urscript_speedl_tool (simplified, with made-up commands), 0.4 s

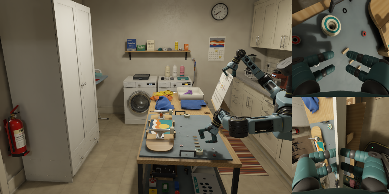R 678 327 1814, -43 90 8, 89 44 -16, 0, tips 19 -7 107, 19 5 107, -19 6 107, -19 -7 108. L 381 675 1318, -49 87 1, -67 -39 63, 24, tips 19 20 109, 19 -20 109, -19 -20 109, -19 20 109. Base. Camera 738, 0 26 96, 100 1 0

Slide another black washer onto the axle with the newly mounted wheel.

right: speedl(in_tool([0.000, 0.000, 0.000, 0.00, 0.00, 0.00]), a=5)
right: rq_move(255)
right: set_thumb([0.000, 0.000, 0.000])
right: set_index([0.000, 0.000, 0.000])
right: set_middle([0.000, 0.000, 0.000])
right: set_ring([0.000, 0.000, 0.000])
left: speedl(in_tool([-0.038, -0.147, -0.022, 0.65, -0.50, -0.09]), a=5)
left: rq_move(202)
left: set_thumb([0.000, 0.000, 0.000])
left: set_index([0.000, 0.000, 0.000])
left: set_middle([0.000, 0.000, 0.000])
left: set_ring([0.000, 0.000, 0.000])
set_base([0.000, 0.000, 0.000])
